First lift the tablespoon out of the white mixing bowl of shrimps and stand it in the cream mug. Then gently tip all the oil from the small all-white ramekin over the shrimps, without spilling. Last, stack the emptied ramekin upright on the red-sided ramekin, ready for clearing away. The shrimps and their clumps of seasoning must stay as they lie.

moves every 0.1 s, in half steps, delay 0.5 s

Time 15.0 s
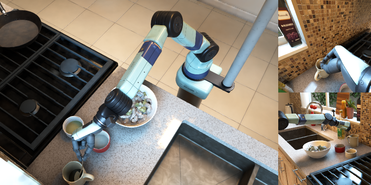C558 R454715322491571430401485497000t516539623i518550625m506545563r490543556l478542551e531671444

Ri501506495m500510495
Rr501507495l500509492
R500490500m500502499l500505494
R500472500
R500456506500506500500t500501501i500499501m500499501r500500501
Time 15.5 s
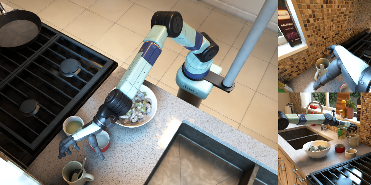C558 R454715322491571431401485497096t516470613i520624612m504620613r486608615l475584606e531671444

R497446516499512498500l500501499
R495452529501520497500i500498501m500499500r500497503l500499502
R492468545501530496500t500507505i500495503m500498501
R492486556500538494500t500504504i500495504m500496504r500495504l501497504
R489500565500544494500t500503504e537474502
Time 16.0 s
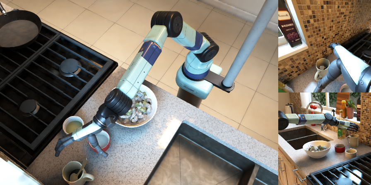C558 R454714322491571431401485497096t515464606i521630607m504630608r487630604l470623586e531671444

R486508570500548494500t500501502i500497503m500496504r500495504l502496504
R487514572502548493500t500502502i500497503m500495504r500496503
R487514572502550493500t500503502i500495504m500495504r500495504l501497503
R489516572502550493500m500495503
R488518570500550494500t500503502i500495504m500495504r500496503l500498502
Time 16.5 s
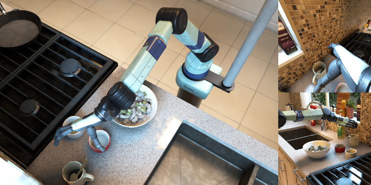C558 R453706328483572432401488512096t515469611i521625611m504627610r488627608l470622587e536667445

R488518568500550494500t500503501m500496503r500497502
R488524563499548492500t500503502i500496502m500496503r500497502l500497502
R489532559501548491500t500504502m500498501
R491544552501548491500t500504502
R491552546502550493500t500505502i500497502m500498501
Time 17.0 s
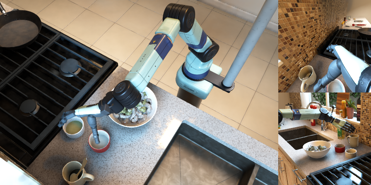C558 R449708343465573441410492544096t515472614i521619616m504620617r488620613l472616594e542663444

R491560541502550493500t500498499i501500500m500500501
R492562539502550493500t500500501
R492562539499548492500t502499500i500502499m500501499l500500501
R494560536500546494500m500500499
R492552532500540494500t500501500
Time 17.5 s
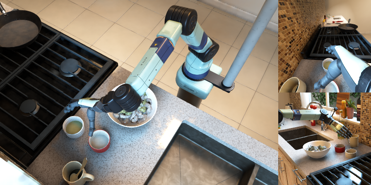C558 R446714357451575456430497571096t515478617i521614619m504615620r488616616l472612596e544664441

R494542525501532496500
R495530517501522496500
R497518510501514497500
hold
hold
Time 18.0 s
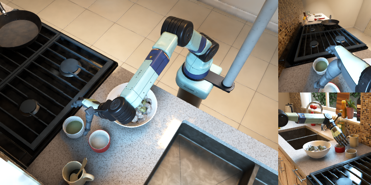C558 R444726366443578474458499591096t517479618i521615619m504615620r488616616l472613596e540671432

hold
hold
R493512498
R484526497e482516498
R473548497
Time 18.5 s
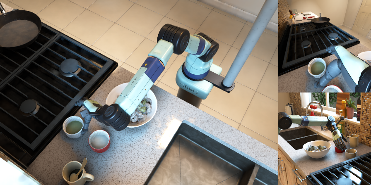C558 R444732369442579484473500596096t516479618i521615619m504615620r488616616l472612596e537676428

R466560495
R466566493
R467560490
R472546493
R482532496
R489518498
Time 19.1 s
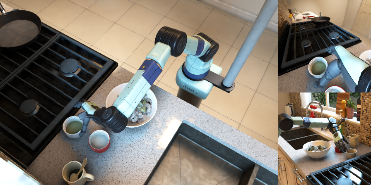C558 R441737369442580484474500596096t516479618i521615619m504615620r488616616l472612596e535678427

hold
hold
Rt499504503i500493504m500495504r500495504l500495504
Rt499511505i500488506m500489505r500488506l500490507
Rt500511506i500488506m500488505r500488505
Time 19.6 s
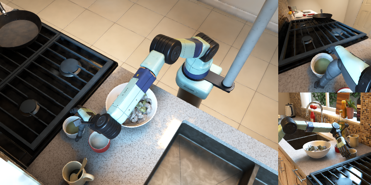C558 R435747368442580484474500596096t516479618i521615619m504615620r488616616l472612596e530686424

Rt500511504i500488503m500488502r500487502l500489506
Rt500508502i500491501m500488501r500487500l500491504
Rt500501500i500490500m500488500r500488500l500492504
Rt500495498i500503500m500488500r500488500l500499500
Rt500499500i500498501m500501500r500497500l500497501
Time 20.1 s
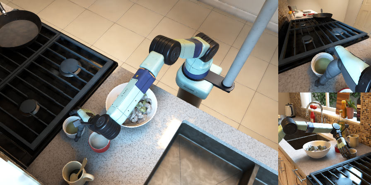C558 R435748368441580484474500596096t515486622i521607623m504608624r488608621l472606601e530687424

Rt500518503i500490501m500501500
Rt501532504i500480501m500495500
Rt501535502i500481500m500491499
Rt501532502i500477500m500486499r500499500l500502499
Rt501533502i499475499m500485499r500495500l500499500
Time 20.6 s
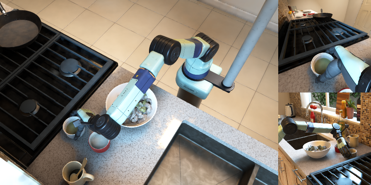C558 R435748368442580484474500596091t515489623i521598626m504591626r488589621l472595607e530687424

hold
Rt500534502r500495500
hold
hold
R502494499500498500500
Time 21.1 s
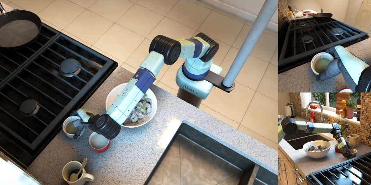C558 R435747368442580484474500596082t515497625i521594626m504593625r488591621l473588609e530687424

R503484501500496500500
R506468504500490500500
R508454510500482500500
R513442514500470500500
R519432519500462500500
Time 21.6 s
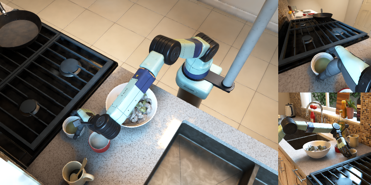C558 R435747368442580484474500596083t516496625i521594625m503593626r487589621l474585610e530686424

R528428524500456500500
R533430529500452500500
R538434531500450500500
R540438535500448500500t499535501i500475499
R544442535500450500500
